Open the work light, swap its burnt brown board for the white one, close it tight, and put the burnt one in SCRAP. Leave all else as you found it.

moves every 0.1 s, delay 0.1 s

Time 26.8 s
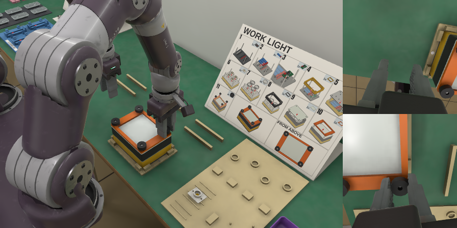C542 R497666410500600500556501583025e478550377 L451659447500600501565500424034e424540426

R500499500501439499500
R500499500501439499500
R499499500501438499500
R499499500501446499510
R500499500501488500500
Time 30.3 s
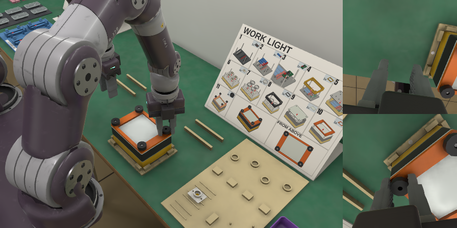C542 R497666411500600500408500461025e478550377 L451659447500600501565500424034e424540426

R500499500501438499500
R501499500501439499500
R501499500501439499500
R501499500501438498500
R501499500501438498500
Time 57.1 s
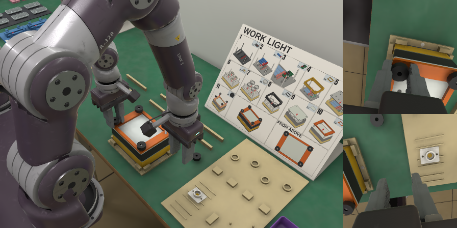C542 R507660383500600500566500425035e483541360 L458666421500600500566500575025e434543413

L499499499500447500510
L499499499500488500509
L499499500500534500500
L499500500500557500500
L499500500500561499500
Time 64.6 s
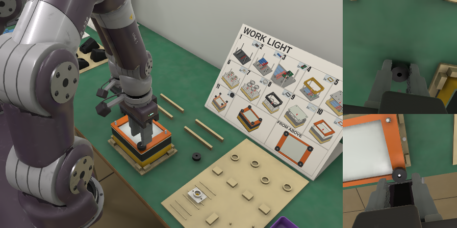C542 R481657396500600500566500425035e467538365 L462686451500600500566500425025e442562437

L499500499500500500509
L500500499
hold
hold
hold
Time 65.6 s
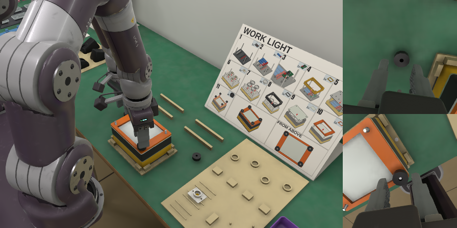C542 R481660397500600500525500403035e468540367 L460676450501600500566499425034e439556435

R499510499500542500500 L472461494500500501500
R499511499500541500500 L476469494
R500511500500541500500 L482478496
R500507500500542500500 L490488498
R500503500501539500482
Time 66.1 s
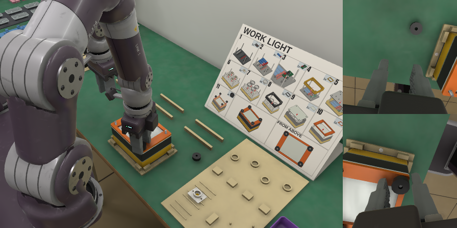C542 R481666396500600500451500413035e470544372 L449660448501600500566500425034e425541428

R500500499501524500500
R500500499501509500500
hold
hold
hold
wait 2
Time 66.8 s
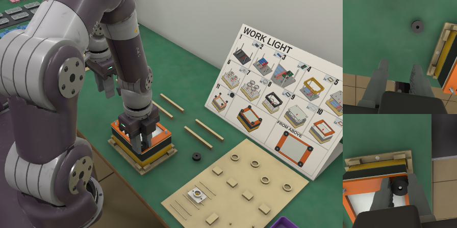C542 R481666396500600500428500431025e470544372 L448660448500600500566500425034e424540428

L501499499
hold
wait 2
R500500499500475499500
R500499499500450499500
R500499499500439499500
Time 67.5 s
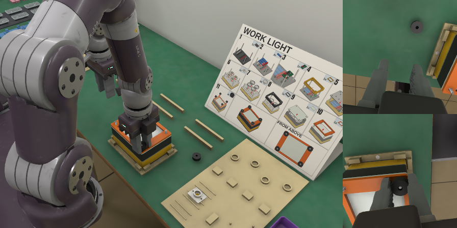C542 R481666396500600500437500422025e470544372 L449660448500600500566500425034e424540428

R500499499500439499500
R500499499500439499500
R500499499500439499500
R500499499501439499500
R500499499501439499500
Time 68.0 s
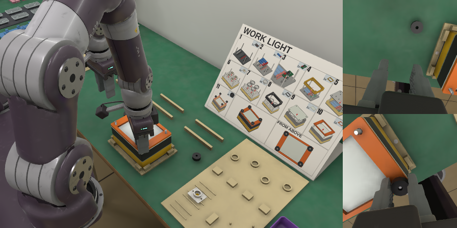C542 R481666397500600500542500409025e470544372 L449660448500600500566500425034e424540428

R500499499500439499500
R500499499500439499500
R500499499500439499500
R500499499500439499500
R500499499500439498500
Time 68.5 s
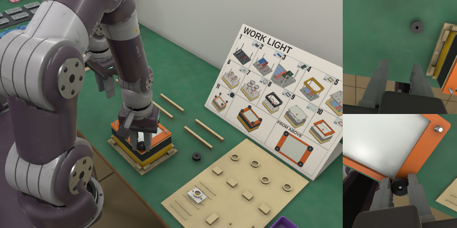C542 R481666396499600500600501497025e470544372 L449660448500600500566500425034e424540428

R500499499501439498500
R500499499501439499500
R500499499500439499500
R500500499501439498500
R500500499501439498500
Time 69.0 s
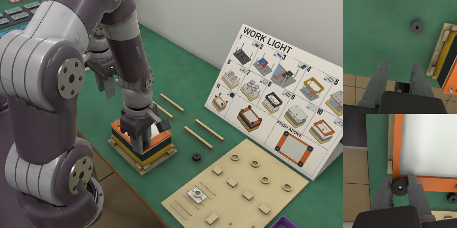C542 R481666396499600500546501589025e470544372 L449660448500600500566500425034e424540428

R500499500501439499500
R500499500501439499500
R500499500501440499500
R500499500501448499510
R500499500501489500500
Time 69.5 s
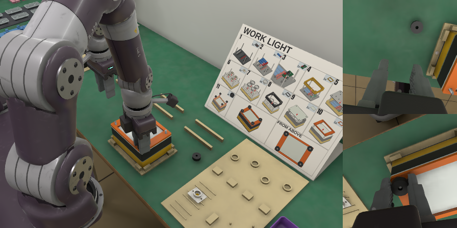C542 R481666396500600500441500581025e470544372 L449660448500600500566500425034e424540428

R500500499500533500500
R500500499500557500500
R499499499500562500500
R499499499500562501500
R499499499500561501500
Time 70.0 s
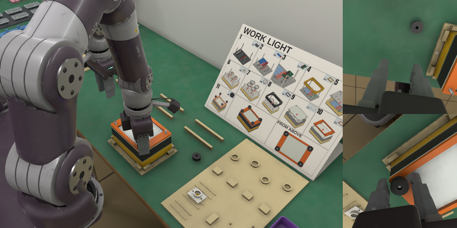C542 R481666397500600500485500599035e470544372 L449660448500600500566500425034e424540428

R500500499500561501500
R499500499500562500500
R499499499500562500500
R499499499500561501500
R500499499500561501500
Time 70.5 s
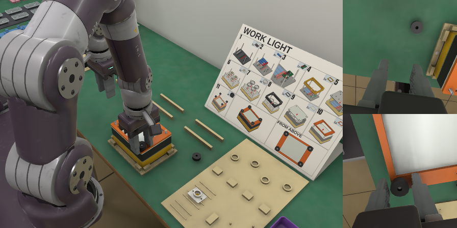C542 R481666397500600500588500547035e470544372 L449660448500600500566500425034e424540428

R500499499500561501500
R499499499500561501500
R499500499500562501500
R499500499500562500500
R500499499500561500500
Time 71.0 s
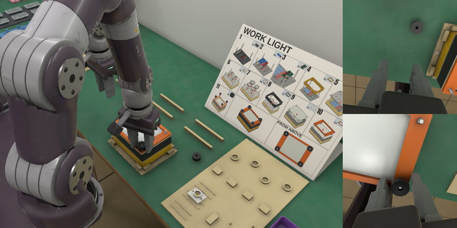C542 R481666397500600500587500450035e470544372 L449660448500600500566500425034e424540428

R500499499500561501500
R499499499501562501500
R499499499501562500500
R499499499500561500500
R499499499500561501500
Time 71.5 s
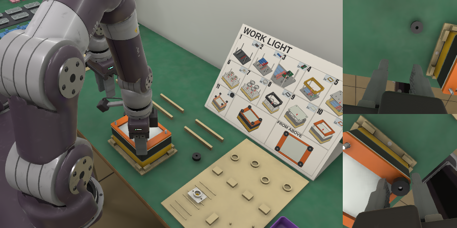C542 R481666397500600501492501400035e470544372 L449660448500600500566500425034e424540428

R500500500500561501500
R500499499500561501500
R500499499500561500500
R499499499501562500500
R499499499501553500481
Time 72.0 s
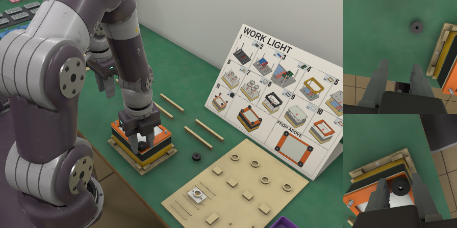C542 R481666396500600500407500463035e470544372 L449660448500600500566500425034e424540428

R500499499500511500500
R500500500500466500500
R500499500500443499500
R500499500500438499500
R500500500500438499500
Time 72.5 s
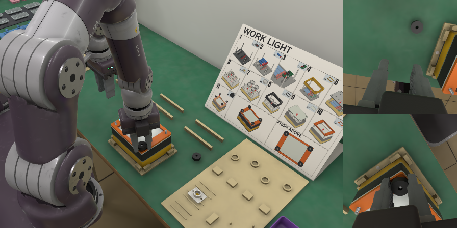C542 R481666396500600500408500462025e470544372 L449660448500600500566500425034e424540428

R500500499500439499500
R500499499501439499500
R500499499501438499500
R500499500501438499500
R500500500501439499500
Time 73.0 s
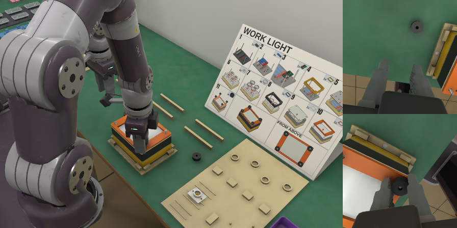C542 R481666396499600500495500400024e470544372 L449660448500600500566500425034e424540428

R500500500501439499500
R500499500501438499500
R500499499501439499500
R500499499501439499500
R500499499500439499500
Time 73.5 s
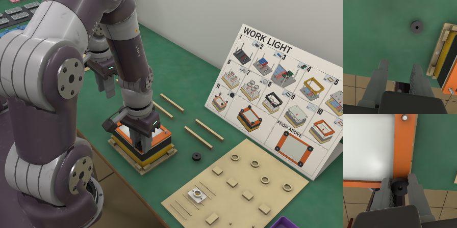C542 R481666396499600500593501462024e470544371 L449660448500600500566500425034e424540428

R500499499500438499500
R500499499500438498500
R500499499501438498500
R500500499501439499500
R500500499500439499500
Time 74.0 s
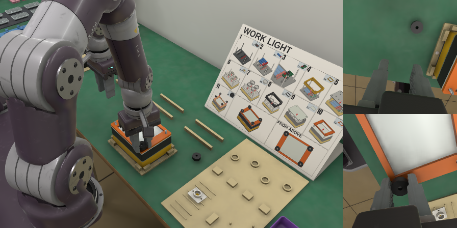C542 R481666396499600500581500559024e470544371 L449660448500600500566500425034e424540428

R500500499500438498500
R500499499501438498500
R500500500501439499500
R500500500501439499500
R500500500501438499500
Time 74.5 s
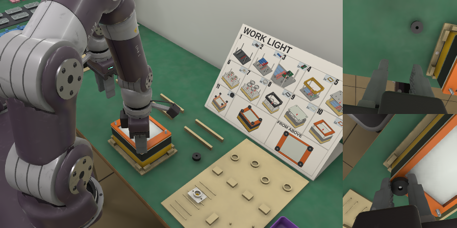C542 R481666396500600500482500598024e470544371 L449660448500600500566500425034e424540428

R500500500501442499500
R500500500501464499500
R500500500500487500500
R500500500500498500500
hold
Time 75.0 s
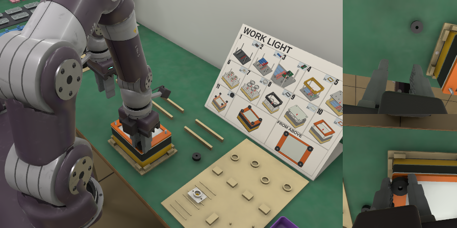C542 R481666396500600500419500558024e470544371 L449660448500600500566500425034e424540428

hold
R500500500501525500510
R500500500501550500500
R500500499500561501500
R499499499500562501500
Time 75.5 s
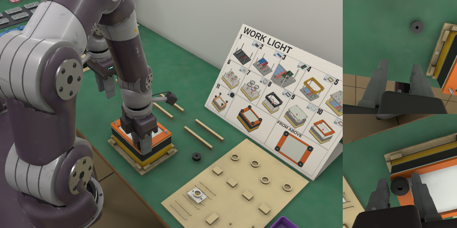C542 R481666397500600500462500593034e470544371 L449660448500600500566500425034e424540428

R499499499500562500500
R499499499500561500500
R500499499500561501500
R500499499500562501500
R500499499500562501500
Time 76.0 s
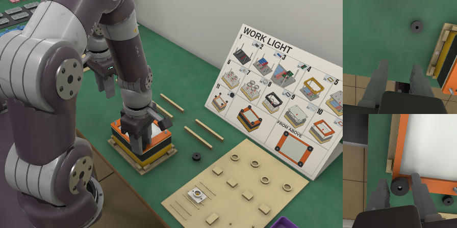C542 R481666397500600500568500574034e470544371 L449660448500600500566500425034e424540428

R499499499500561501500
R499500499500561501500
R499500499500561501500
R499499499500561500500
R499499499500562500500
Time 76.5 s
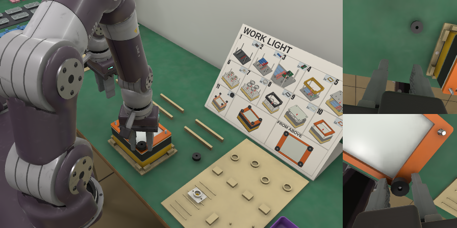C542 R481666397500600500598500482034e470544371 L449660448500600500566500425034e424540428

R499499499500562501500
R500500499500562501500
R500500499500561501500
R500499499501561501500
R499499499501561500500
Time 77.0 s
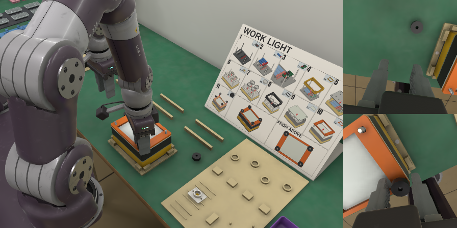C542 R481666397500600500526500403034e470544372 L449660448500600500566500425034e424540428

R499499499500561500500
R499499499500561501500
R500499500500562501500
R500500499500562501500
R499500499500561500500
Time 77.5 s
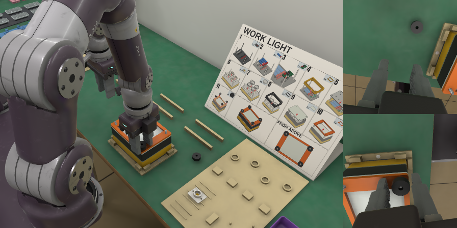C542 R481666397500600500424500435034e470544372 L449660448500600500566500425034e424540428

R499499499500561500500
R499499499501553500482
R500499499501512500500
R500499499500466500500
R500499499500443499500
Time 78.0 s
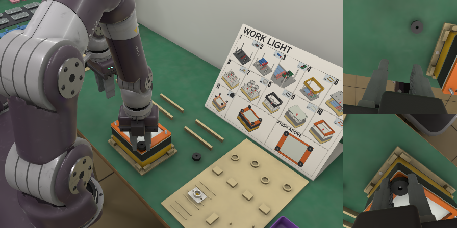C542 R481666396500600500401500483025e470544372 L448660448500600500566500425034e424540428

R500499499500438499500
R500499500500437499500
R500499500500438499500
R500499499500439499500
R500499499501439499500
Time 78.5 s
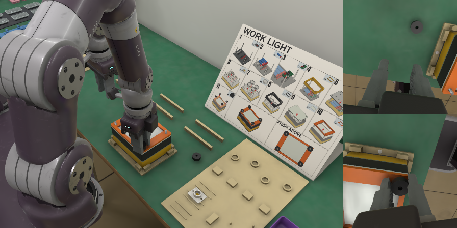C542 R481666396499600500462500407025e470544372 L449660448500600500566500425034e424540428

R500499499501438499500
R500499499501438499500
R500499500501439499500
R500499500501439499500
R500499500501438499500
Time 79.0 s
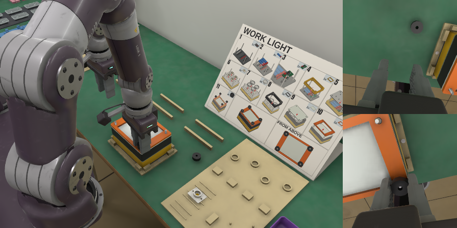C542 R481666396499600500567500426025e470544372 L449660448500600500566500425034e424540428

R500499500501438499500
R500499500501439499500
R500499500501439499500
R500499500500439499500
R500499500500438498500
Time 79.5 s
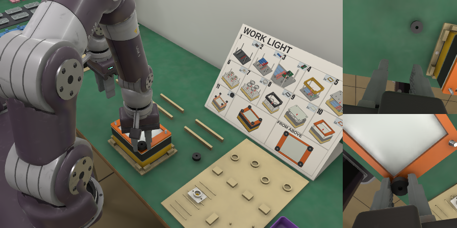C542 R481666396499600500592501539025e470544371 L449660448500600500566500425034e424540428

R500499500501438498500
R500499500501439499500
R500499499501439499500
R500499499501438499500
R500499499501438499500
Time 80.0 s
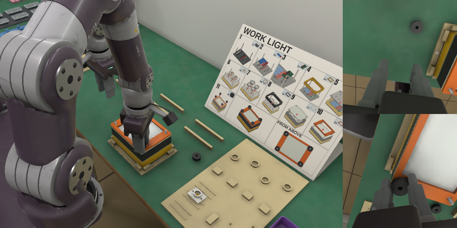C542 R481666396499600500516500599025e470544371 L449660448500600500566500425034e424540428

R500499499501439499500
R500499500501439499500
R500499499501447499510
R500499499501488499500
R500499499501533500500
